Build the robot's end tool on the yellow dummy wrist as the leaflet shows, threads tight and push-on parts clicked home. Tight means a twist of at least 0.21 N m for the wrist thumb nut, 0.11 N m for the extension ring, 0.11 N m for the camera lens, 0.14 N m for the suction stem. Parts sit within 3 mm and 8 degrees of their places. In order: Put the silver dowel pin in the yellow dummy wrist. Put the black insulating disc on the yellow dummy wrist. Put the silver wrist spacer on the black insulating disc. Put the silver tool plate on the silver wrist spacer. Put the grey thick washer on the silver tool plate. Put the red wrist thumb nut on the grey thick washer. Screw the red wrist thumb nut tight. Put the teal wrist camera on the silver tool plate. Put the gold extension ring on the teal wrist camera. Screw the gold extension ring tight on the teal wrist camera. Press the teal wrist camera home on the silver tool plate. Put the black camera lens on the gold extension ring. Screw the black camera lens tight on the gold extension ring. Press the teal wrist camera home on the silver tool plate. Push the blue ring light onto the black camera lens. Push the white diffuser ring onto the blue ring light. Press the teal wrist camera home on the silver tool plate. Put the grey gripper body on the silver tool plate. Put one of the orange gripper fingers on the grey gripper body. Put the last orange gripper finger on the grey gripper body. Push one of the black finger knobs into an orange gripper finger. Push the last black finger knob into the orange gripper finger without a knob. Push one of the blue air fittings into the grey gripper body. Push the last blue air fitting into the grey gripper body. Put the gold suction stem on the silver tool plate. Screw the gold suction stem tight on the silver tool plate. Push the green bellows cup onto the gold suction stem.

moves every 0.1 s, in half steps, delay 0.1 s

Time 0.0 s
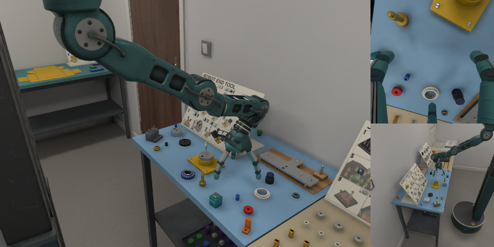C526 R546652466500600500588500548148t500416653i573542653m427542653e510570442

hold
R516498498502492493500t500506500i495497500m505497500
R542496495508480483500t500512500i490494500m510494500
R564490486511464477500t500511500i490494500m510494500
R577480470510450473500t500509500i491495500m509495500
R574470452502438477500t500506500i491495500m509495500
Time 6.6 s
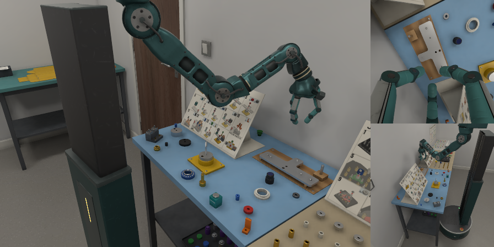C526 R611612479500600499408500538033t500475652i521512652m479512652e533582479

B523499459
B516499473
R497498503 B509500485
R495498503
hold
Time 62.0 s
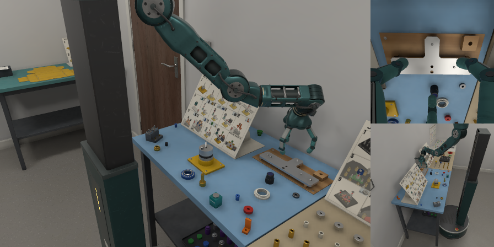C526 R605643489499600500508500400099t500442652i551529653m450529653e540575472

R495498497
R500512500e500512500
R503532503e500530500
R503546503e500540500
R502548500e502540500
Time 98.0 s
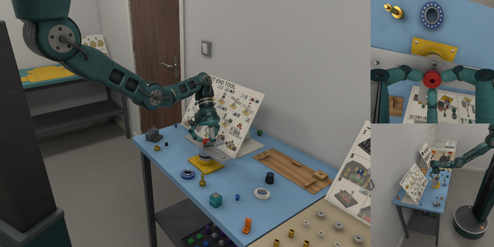C526 R522645502500600501453499588034t500474636i522513636m478513636e467585470

R497500497500392498500
R499500496500392498500
R500500498500392500500
R500500498500392500500
R500500498500392500500
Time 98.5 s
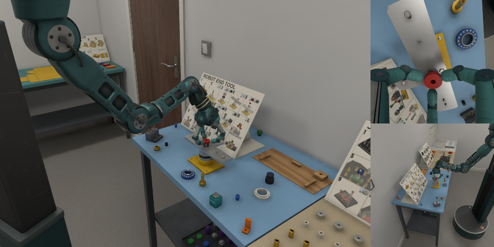C526 R521645502499600500400499496035t500474636i522513636m478513636e457599458

R500500498500400498500
R502500500501438498500
R502502500502478500500i501500500
hold
hold
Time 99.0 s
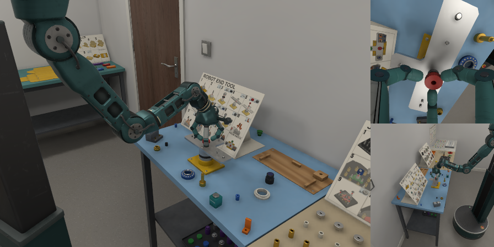C526 R522645502500600501409501459035t500474636i522513636m478513636e456601453

hold
hold
R497500497
R497500497
hold
hold
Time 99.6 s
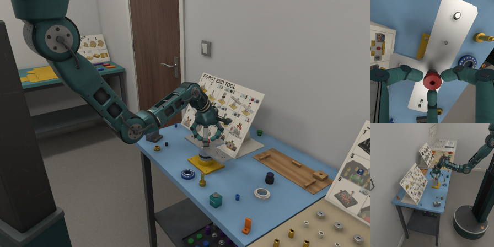C526 R521645501500600501409500460035t500474636i523513636m478513636e456602453

Rt500505500i496498500m504498500
hold
Ri496498500m504498500
Rt500498500i496498500m500500501
Rt500500499i498499499m502499499
Rt500502498i496497497m505497497
R500500500500524500500t500504498i495497496m506497496
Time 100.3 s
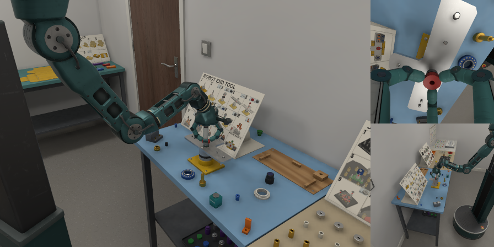C526 R521645501500600501408500462027t500477635i519511636m481511636e456602453

R500500500500566500500t500502499i496498497m504497497
R500500500498596500500t500502499m505497497
R500500500498608500500t500503499i496497497
R500500502500608500500i495497497m506497497
R500500502500608500500t500504498m507496496
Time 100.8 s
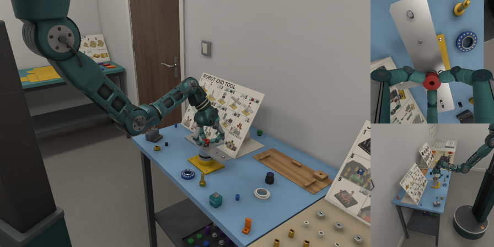C526 R521645501500600501413500549026t500478635i518511635m481511636e459596462

R500498500500608500500i494496496
R500498500498608500500
R502500501498608500500
R502498500500608500500i494497497
R500498498500584500500
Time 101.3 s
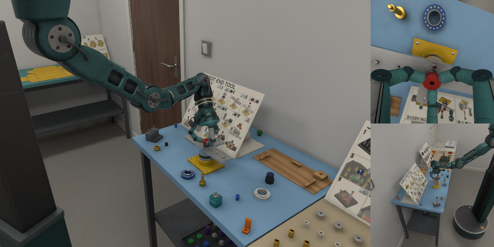C526 R521645501501600500486500599026t500478635i518511635m481511636e471580473

R500498498500540500500
hold
hold
Rt500502499i495497497m505497497
Rt500501500i498499499m502499499
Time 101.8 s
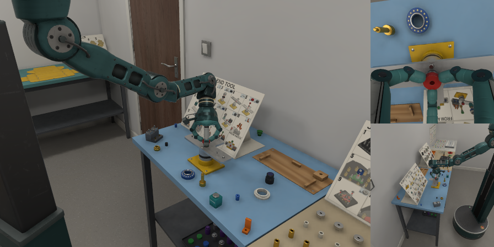C526 R521645501501600499504501600027t500478635i519511636m480511636e474576474

Rt500499500i501500500m500500499
Rt500498500i501501500m499500500
R502500500500500500500t500498500i502501500m499501500
Rt500497500m499501500
Rt500498500i501501500
hold
R500500500502492500500
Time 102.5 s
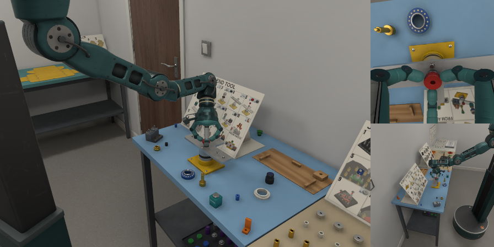C526 R521645501501600499504501600033t500475635i521512636m479512636e475575474

R499500502502454501500
R499502502500414502500
R498500500500396500500m499500500
R498500499500392498500i501500500
R500500498500394498500
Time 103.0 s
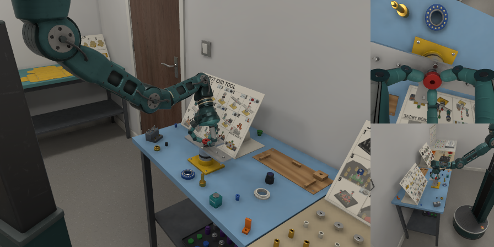C526 R521645501500600501444499583033t500475635i521512636m478512636e464590467

R500500498500392498500t500499501
R500500498500392500500m499500500
R500500498500392500500
R502500500502394500500i501500500
R502500500502400500500
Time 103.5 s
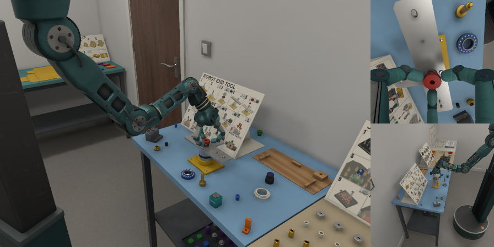C526 R521645501500600500400500496035t500474636i522513636m478513636e456600456

R502500500502438500500
R500500498500478500500
hold
hold
Rt500503500i498499500m502499500
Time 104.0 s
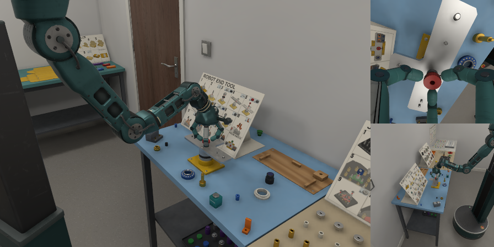C526 R521645501500600500409500459036t500474636i523513636m477513636e456601453

R500500500t500505500i496498500m504498500
Ri496498500m504498500
Rt500504500i496498500m504498500
Rt500498500i499500500m501500500
Rt500500499i497498498m503498498
R500502500500508500500t500503498i494497496m506496496
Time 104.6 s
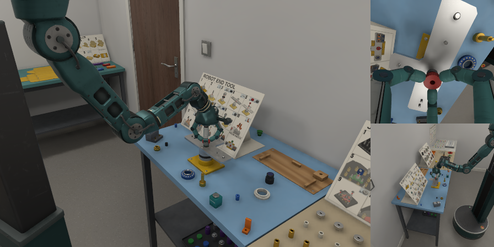C526 R521645501500600500409500459029t500477636i520511637m480511637e456601453

R500502500500544500500t500503498
R500502500500584500500
R500502500500604500500
R500500502500608500500t500503498i495497497m506496496
R500500502498608500500t500504498i494497497m507496496
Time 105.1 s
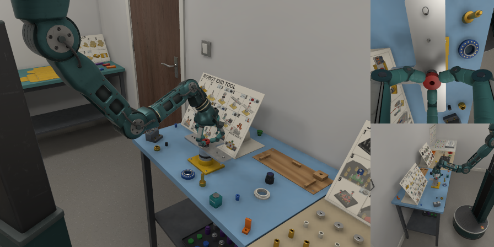C526 R521645501500600501402500521027t500478635i518511635m481511636e458597460

R500500502498608500500
R502500501500608500500
R502500501500608500500i493496496
R502500501500608500500
R502500500498600500500
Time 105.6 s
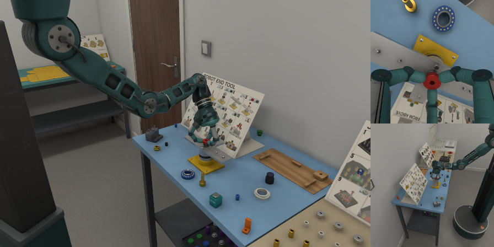C526 R521645501501600501466500594026t500478635i518511635m481511636e470582472

R502500500499564502500
R502500500500524502500
hold
hold
Rt500502499i496498498m504498498
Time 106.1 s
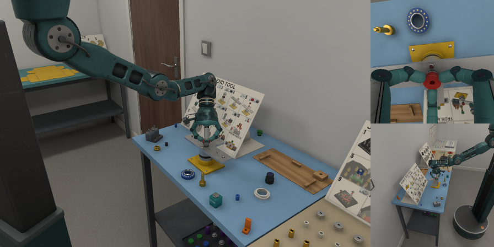C526 R521645501501600499504501600026t500478635i519511636m481511636e475574475

Rt500499500i499500500m501500500
Ri501500500m499500500
Rt500498500i501501500m499501500
Rt500498500i502501500m498501500
Rt500498500
Rm498501500
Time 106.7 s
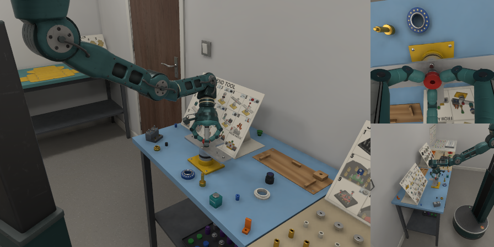C526 R522645501500600500504500600032t500475635i521512636m479512636e475574475

hold
R498500500500476500500
R499500502500434500500
R498502500500402500500
R498500500500392500500i501500500
R498500499500392500500
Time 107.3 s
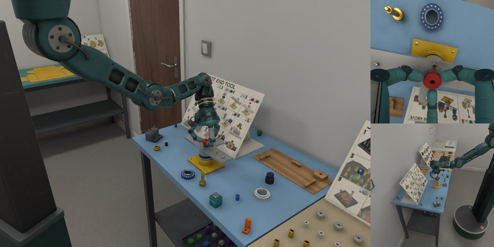C526 R521645501500600500444500583033t500475635i522513636m478513636e465588469

R500500498500392500500t500499501
R500500498502392500500m499500500
R500500498502392500500
R500500498500394498500
R500500500500394498500
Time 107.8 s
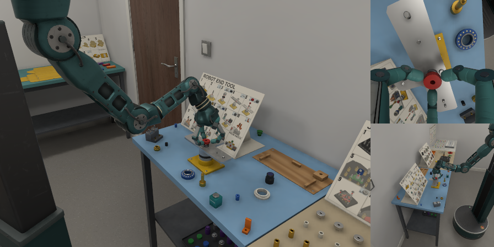C526 R521645501499600500400499506035t500474636i522513636m477513636e456600457

R500500500502416500500
R502500500502460500500
hold
hold
hold
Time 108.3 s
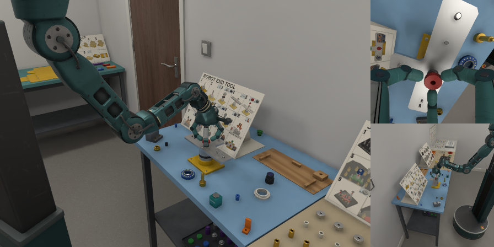C526 R522645501500600500409500460035t500474636i522513636m477513636e456601453

R498500499500500500500t500505500i496498500m504498500
hold
R500500500i496498500m504498500
Rt500498500i501500500
Rt500500499i497498498m503498498
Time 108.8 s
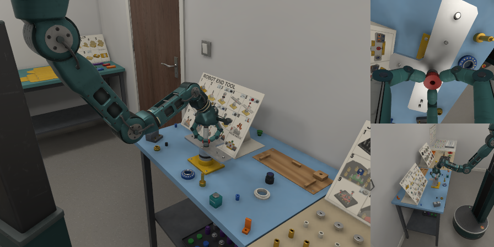C526 R521645501500600500409500459029t500477636i520511636m481511636e456602453

Rt500503498i494496496m506497496
R500502500500524500500t500506497i491495495m508496495
R500502500500566502500
R500500500500596502500t500504498i493496496
R500500502498608500500
R500500502498610499500
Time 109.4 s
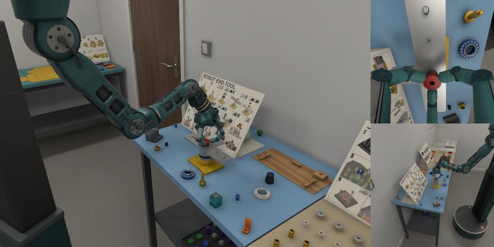C526 R521645501500600500405499531026t500478635i519511636m481511636e458598459

R500500502500608498500
R500500502500608500500
R502500501500608502500
R502500501499608502500
R502500501498608500500
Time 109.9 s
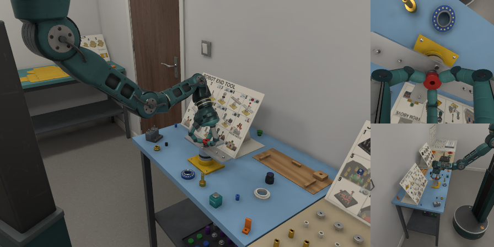C526 R521645501500600500466500594026t500478635i519511636m482511635e469583471

R502500500500584500500
R502500500500542502500
hold
R500500500
hold
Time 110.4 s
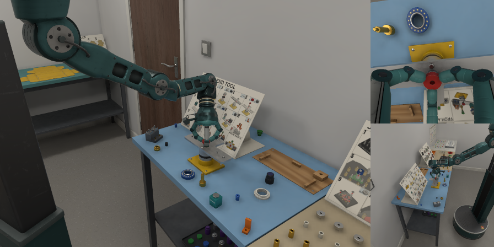C526 R521645501500600499504501600026t500478635i519511636m481511635e475574475

hold
Rt500502499i496498498m503498498
Rt500499500i499500500m501500500
Ri501500500m499500500
Rt500498500i501501500m499501500
Rt500498500i502501500m498501500
Rt500498500
Ri502501500
hold
R500500500500476500500t500499500m499501500
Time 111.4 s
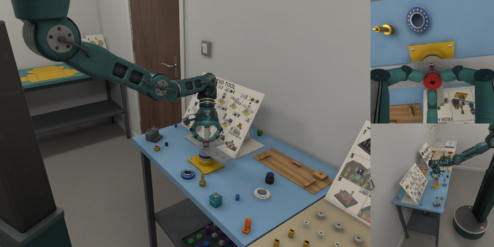C526 R522645501500600500504500600033t500475636i522513636m479512636e475574475

R500500502500434500500t500499501
R498500500500402500500
R498500500500392498500
R498500499500392498500
R498500499500392500500
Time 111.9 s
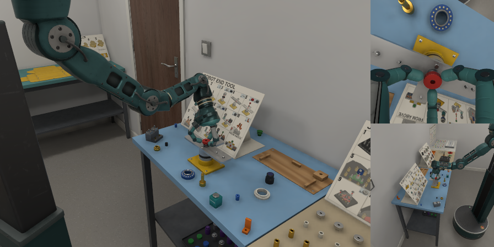C526 R522645502500600500436500577035t500474636i523513636m478513636e463591467

R498500499500392500500
R500500498500392500500
R500500498502392500500
R500500498502392500500
R500500498500418500500
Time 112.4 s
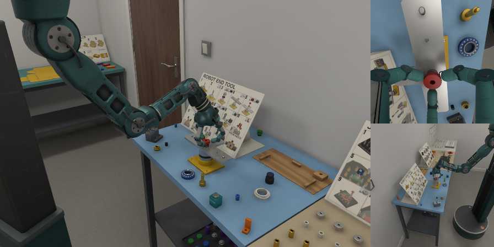C526 R521645501500600500401500486035t500474636i523513636m478513636e456601454

R502500500500460500500
R500502500502490500500
R500502500
hold
Rt500505500i496498500m504498500
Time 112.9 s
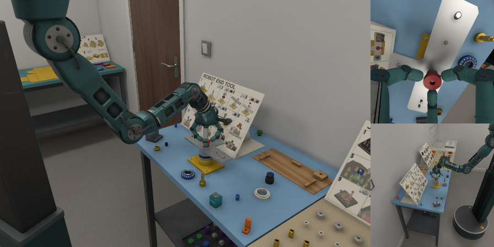C526 R521645501500600501409501459035t500474636i523513636m478513636e456602453

hold
Rt500505500i496498500
Rt500499500i499500500m501500500
Rt500501498i497498498m503498498
Rt500503497i494496496m506496496
Rt500504497m507496496
Rt500503498i495497497m505497497
